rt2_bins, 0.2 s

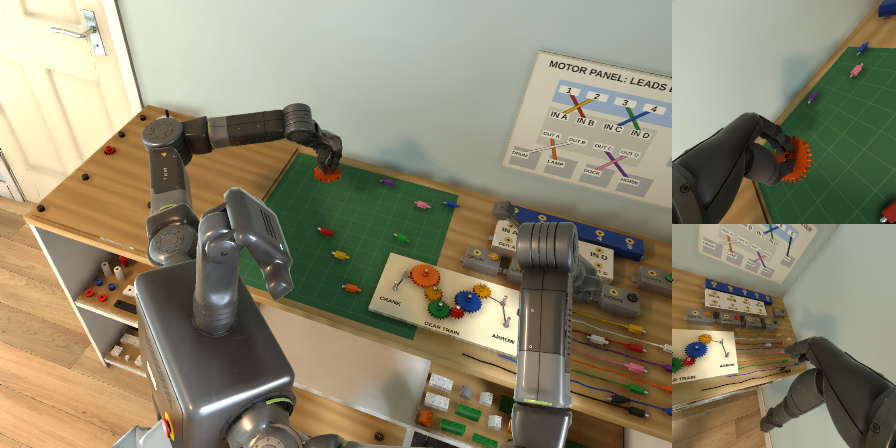R 565 -215 324, 0 0 -100, 100 0 0, 96, tips 15 -12 123, 21 106 124, 4 106 125, -13 107 122, -28 104 102. L 521 465 113, -1 0 -100, -92 -39 0, 8, tips 15 -34 124, 24 -57 125, 6 -58 125, -10 -42 56, -22 -42 51. Base. Camera -47 -501 1058, 37 59 -72, 87 -49 4

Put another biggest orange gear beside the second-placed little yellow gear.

0 128 128 128 128 128 128 0 128 128 128 128 128 128 128 128 128 128 128 128 128 128 128 152 97 128 128 127 105 255 128 128 128 128 128 128 128 128 128 128 128 128 128 128 128 128 128 128
